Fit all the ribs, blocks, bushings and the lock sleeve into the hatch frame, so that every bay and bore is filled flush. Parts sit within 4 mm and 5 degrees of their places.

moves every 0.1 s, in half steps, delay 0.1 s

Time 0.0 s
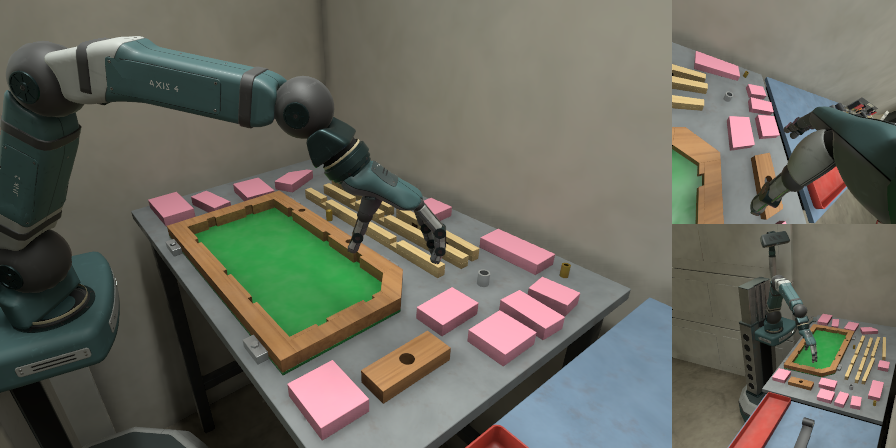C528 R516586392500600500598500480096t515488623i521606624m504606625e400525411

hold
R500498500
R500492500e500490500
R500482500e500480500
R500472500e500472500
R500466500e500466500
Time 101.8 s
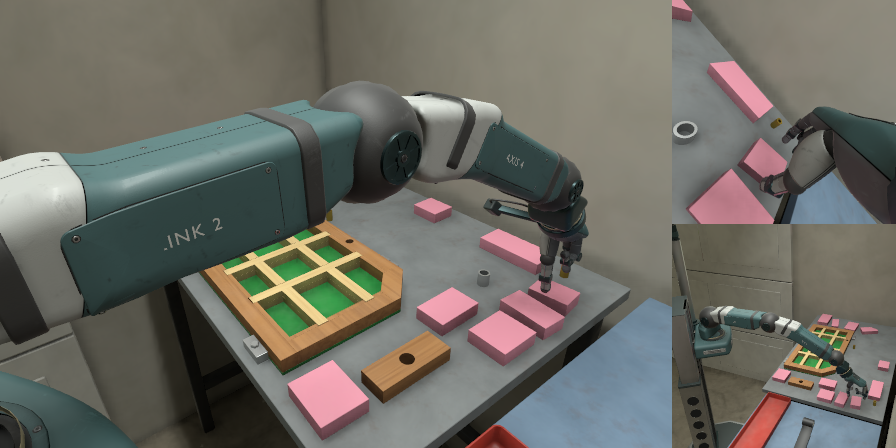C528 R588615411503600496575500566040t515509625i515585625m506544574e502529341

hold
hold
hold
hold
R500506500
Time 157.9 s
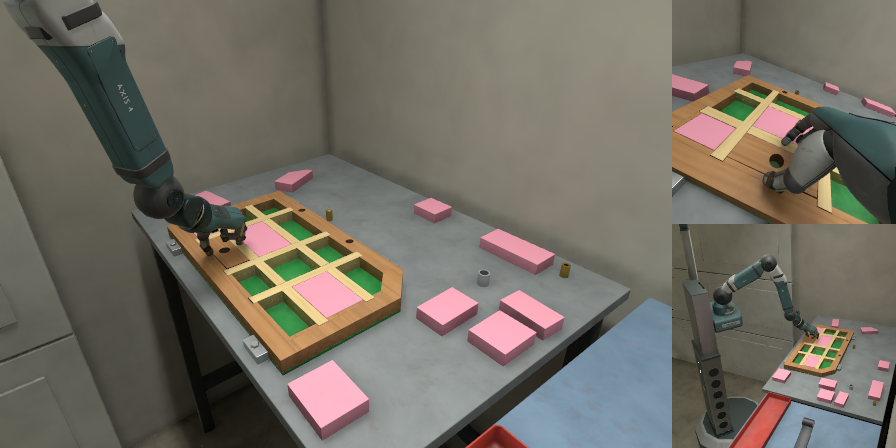C528 R436617452478591534584499555032t515516624i514581626m506545564e411488391

Rt500493501
Rt501492500
R499500497t501491500
Rt500493500
R502500501t500498500i501501500m500500501
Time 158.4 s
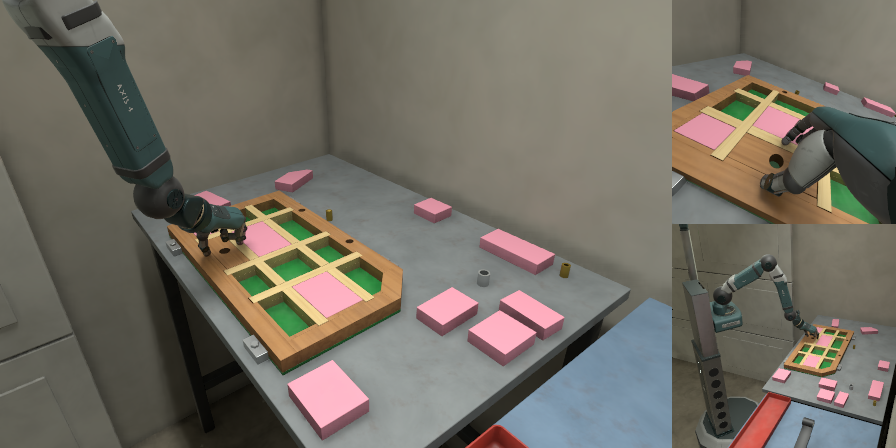C528 R436617452478591534584499555038t516510625i514581626m506545564e411488391

R502500501t500503500m500499505
Rt499505500
Rm500499504
R500498500t499500500i500503500m500500503
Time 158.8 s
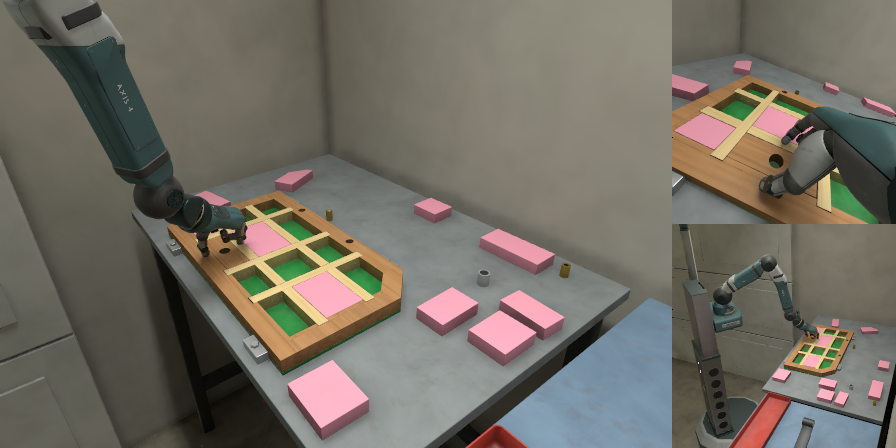C528 R436617452479591534584499554038t515509625i515582626m506544568e411488391

R498488508500498500500t500499500m500500504
R493476519m500500504
R483472545500494500500
R474474574500490500500
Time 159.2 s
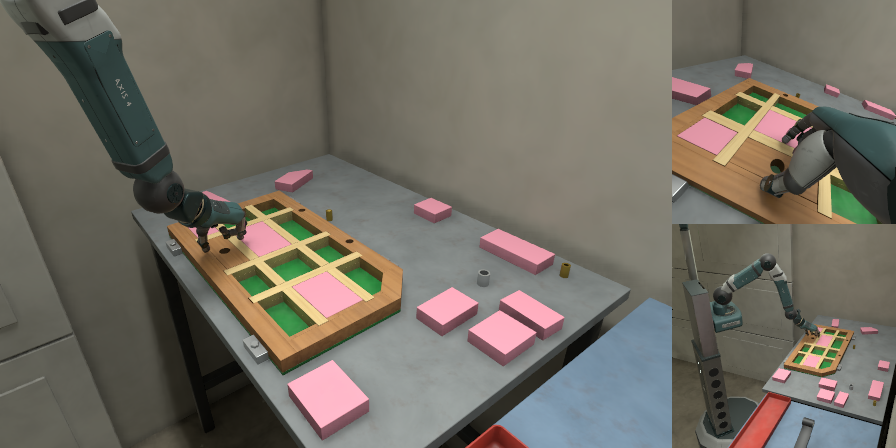C528 R435615454478591534583499555039t515510625i515585626m506543572e410486390

R465484601502488501500m500500501
R458494615502486501500
R456500621502486501500
R456500621502488501500
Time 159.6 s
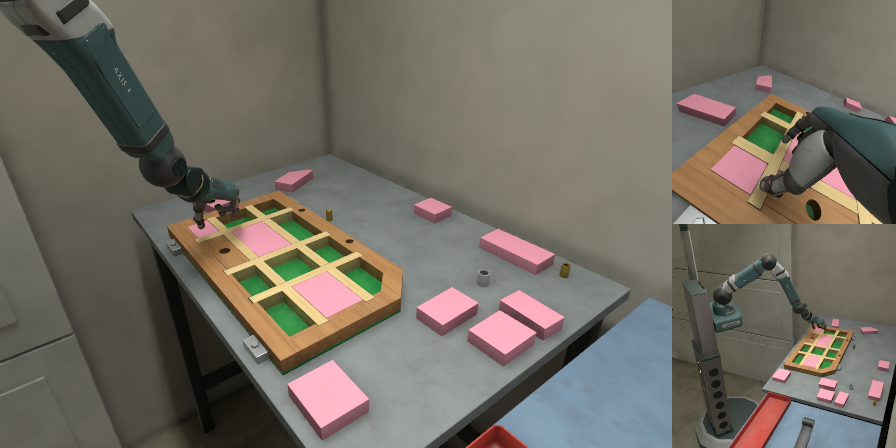C528 R428611474474591532578500563040t515509625i515585626m506543574e404489395

R456500621501488503500
R456500621502490501500
R457502617504490502500
R462504608504492502500
